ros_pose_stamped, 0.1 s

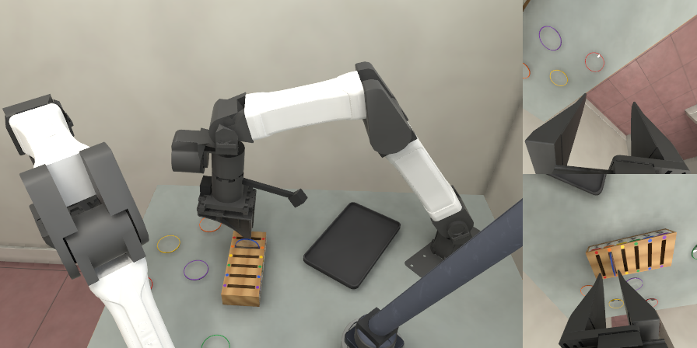R 303 29 81, 6 8 -99, -73 68 1, 26. L 399 296 133, 4 0 -100, 1 100 0, 75. Camera -194 334 695, 64 -44 -63, -59 -80 -4
right_pose: {position: {x: 0.3026, y: 0.0288, z: 0.0808}, orientation: {x: -0.397, y: 0.916, z: 0.024, w: 0.044}}
right_gripper: {position: 0.0262}
left_pose: {position: {x: 0.3993, y: 0.2957, z: 0.1329}, orientation: {x: 0.004, y: 1.000, z: -0.001, w: 0.018}}
left_gripper: {position: 0.0750}

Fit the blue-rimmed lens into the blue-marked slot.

right_pose: {position: {x: 0.3014, y: 0.0305, z: 0.0663}, orientation: {x: -0.402, y: 0.914, z: 0.022, w: 0.049}}
